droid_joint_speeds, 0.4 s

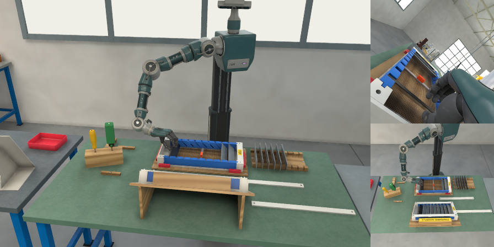R joints -1 74 -48 61 -2 73 33, 335 -431 67, 34 42 -84, 29 80 52, 22, tips 13 22 124, 21 59 126, 4 60 125, -12 68 121, -28 70 109. Torso joints 880. Base. Camera 1807 -748 926, -87 23 -43, 25 97 0

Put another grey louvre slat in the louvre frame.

[-0.12, 0.22, 0.03, 0.17, 0.16, 0.01, -0.02, 0.77, 0.000, 0.000, 0.000, 0.000, 0.000, 0.000, 0.000, 0.000, 0.000, 0.000, 0.000, 0.000, 0.000, 0.000, 0.000, 0.000, 0.000, 0.000, 0.000]
